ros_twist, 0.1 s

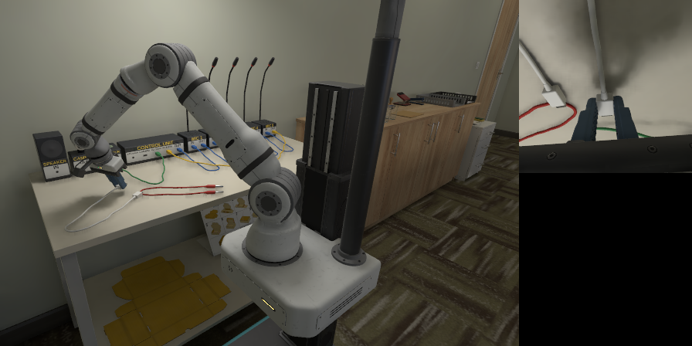R 285 -546 837, -36 -22 -91, 50 -87 1, 19. Base. Camera 544 503 1301, -60 -70 -38, -77 64 3

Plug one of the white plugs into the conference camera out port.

twist: {linear: {x: 0.047, y: -0.144, z: 0.127}, angular: {x: 0.00, y: 0.00, z: 0.82}}
gripper: {position: 0.000}
cmd_vel: {linear: {x: 0.000, y: 0.000}, angular: {z: 0.00}}
